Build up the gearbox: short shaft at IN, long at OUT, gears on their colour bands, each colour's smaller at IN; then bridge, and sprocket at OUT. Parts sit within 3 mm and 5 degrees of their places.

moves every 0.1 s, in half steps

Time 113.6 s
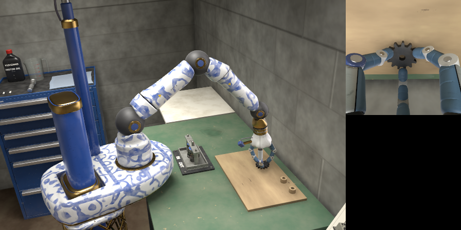C524 R581710572512599503532494595039t500472645i524513646m475513646e514591570

R419442520510500469500
R410446523507500481500
R409450525505500493500
R409454525
R406458526504498501500
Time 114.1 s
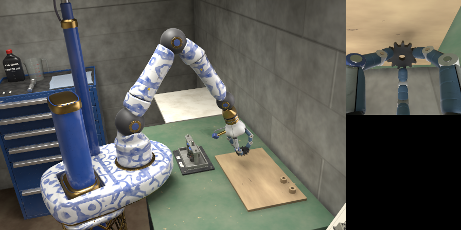C524 R558696578528595509529483594039t500472646i524513646m475513646e492570566

R406460526505498504500
R409462525505500504500
R406464526504500506500
R404468527503500508500
R405470530499500515500
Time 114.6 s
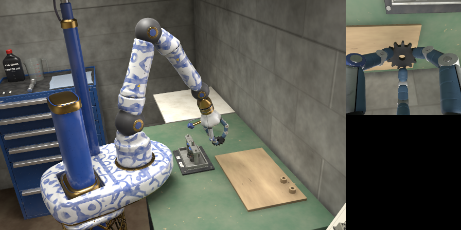C524 R532685586526596513529479593039t500472646i524512646m475513646e471559562

R407474530494498521500
R413484526490498526500
R423494522485500527500e478498513
R446508518484500524500
R467520513485500522500
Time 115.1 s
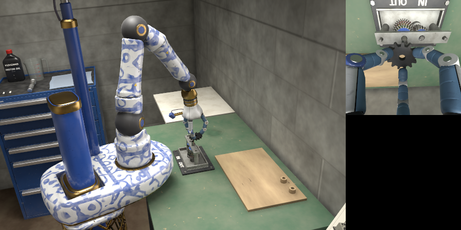C524 R512682592508599506531492595039t500472646i524512646m476513646e462557563

R487516506
R497508501498500506500
R500502500499500502500
hold
hold
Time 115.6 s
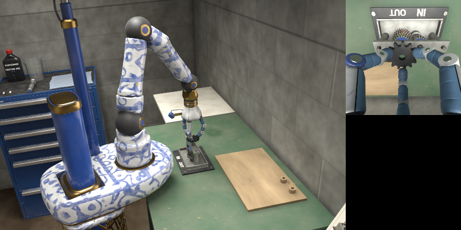C524 R509685593500600500532500595039t500472646i524512646m475513646e464559567

hold
R499506497
R499512497
R500516500
R500516500
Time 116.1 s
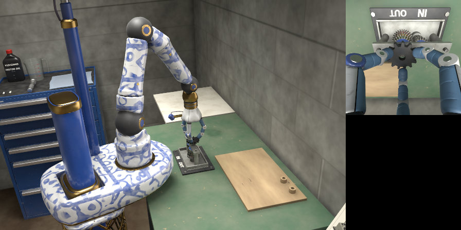C524 R508688593500600500532500595039t500472646i524512646m476513646e465560569

R500518500
R501520498
R501518498
R500516500m514493494
R500508500t500505498i491496496m509496496
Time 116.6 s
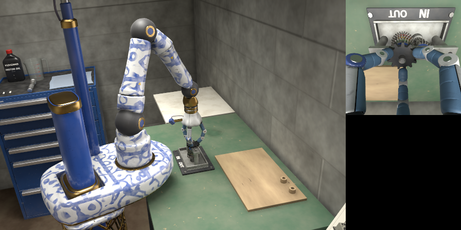C524 R508692592500600500532500595039t500472646i524513646m476513646e468562573

R500500500t500496500i501502499m499501499
R500498500t500490501i508506501m492505501
Rt500489501i510507501m490506501
Rm492505501
Ri504502500
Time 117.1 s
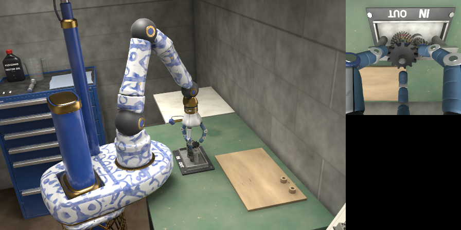C524 R508693593500600500532500595059t500462646i532519646m467518646e468562573

R500496500501500498500i501501500m499501500
R502474501508500490500
R507450505515500482500t500498500i502501500m498502500
R520432516511500487500
R532424527t500497500i503502500m497502500
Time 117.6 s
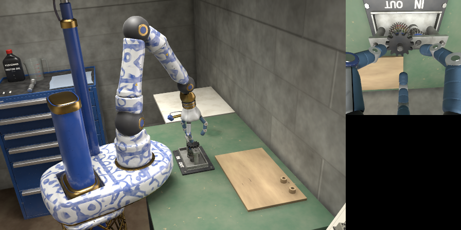C524 R510685594508599507531491595063t500460646i534520646m466520646e462557563

R539428532t500496500i504502500m497502500
R536438529499500502500i503502500
R529458524500500500500t500495500i504503500m496502500
R523476519501500498500i503502500
R513490511
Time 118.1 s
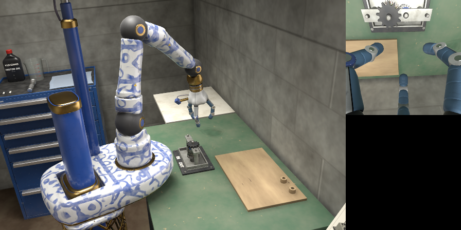C524 R519669602509599508531490594075t500454646i539523646m461523646e461557560

hold
hold
hold
hold
hold
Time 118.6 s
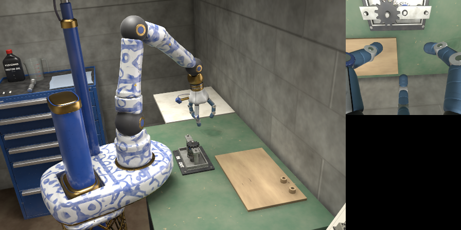C524 R520669602509599508531490594077t500453646i540523646m460523646e461557561

hold
hold
hold
hold
hold
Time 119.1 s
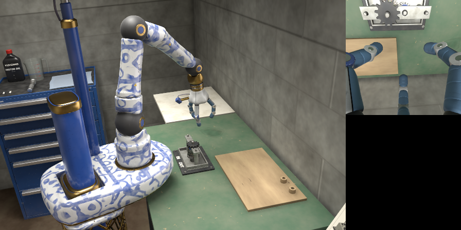C524 R520669602509599508531490594077t500453646i540523646m460523646e461557561

done
